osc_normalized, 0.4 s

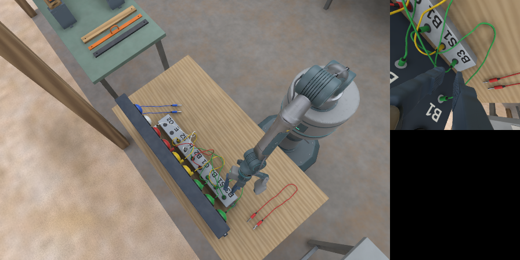R 688 71 142, 51 8 -86, -52 82 -24, 23. Base. Camera 836 157 1382, -15 -33 -93, -78 61 -9

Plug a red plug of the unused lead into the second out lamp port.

[-0.033, 0.096, 0.034, -0.218, -0.104, 0.264, 0.49, 0.000, 0.000, 0.000]
